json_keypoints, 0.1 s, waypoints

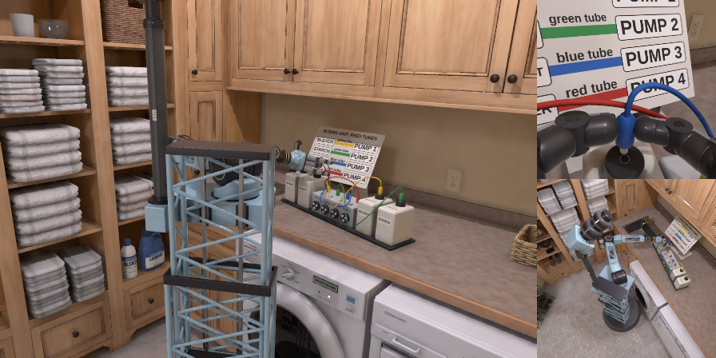R 860 -234 1192, 51 -83 -22, -85 -52 0, 10, tips 0 -18 158, 30 93 177, 0 15 160, -30 94 177. Base. Camera -1172 -322 1669, 95 16 -27, 18 -98 2
{"arm": {"points": [798.3, -134.5, 1219.5, 872.5, -226.1, 1192.5, 846.6, -242.0, 1192.5], "thumb": [0.0, -18.3, 158.1], "index": [30.3, 93.4, 176.9], "middle": [0.0, 15.3, 159.9], "ring": [-30.3, 93.5, 176.7]}, "base": [0.0, 0.0, 0.000]}

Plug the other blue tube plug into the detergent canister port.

{"arm": {"points": [797.6, -134.9, 1214.1, 867.4, -229.3, 1187.4, 850.4, -239.8, 1187.5], "thumb": [0.0, -10.4, 154.1], "index": [30.3, 94.3, 176.0], "middle": [0.0, 3.3, 153.9], "ring": [-30.3, 93.4, 176.7]}, "base": [-0.1, 0.0, 0.001]}
